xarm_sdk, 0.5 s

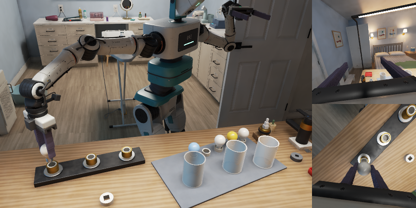R 40 -827 126, 0 0 -100, 100 -1 0, 49. L 424 203 536, 84 -53 -7, -53 -84 3, 128. Base. Camera 800 -1173 735, -52 71 -48, 80 60 2
right.set_servo_cartesian([39.6, -827.2, 126.1, 179.8, 0.1, 89.6])
right.set_gripper_position(324)
left.set_servo_cartesian([423.9, 202.7, 535.7, 158.1, -85.7, -10.5])
left.set_gripper_position(850)
base.move(0.0, 0.0, 0.0)

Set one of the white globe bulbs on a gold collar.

right.set_servo_cartesian([39.1, -823.5, 97.2, 180.3, 0.0, 88.5])
right.set_gripper_position(289)
left.set_servo_cartesian([424.0, 202.9, 535.6, 157.9, -85.7, -10.2])
